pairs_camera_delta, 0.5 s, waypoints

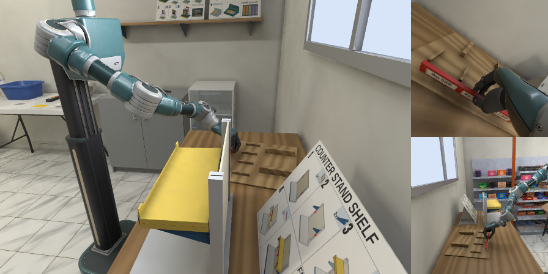R 119 57 1109, 20 92 33, 92 -6 -40, 4, tips 16 38 124, 25 56 126, 7 57 125, -10 42 56, -22 41 51. Base. Camera 541, -3 -92 -40

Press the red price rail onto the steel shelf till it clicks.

position x=-1 y=-31 z=-13 rotation rx=+0.1 ry=+0.0 rz=+0.1 grip=-4 thumb thumb_x=+3 thumb_y=+27 thumb_z=-13 index index_x=-5 index_y=-16 index_z=-6 middle middle_x=-1 middle_y=-11 middle_z=-5 ring ring_x=+0 ring_y=+1 ring_z=-1 little little_x=+0 little_y=+1 little_z=+0 | base forward=+0 left=+0 turn_left=+0.0
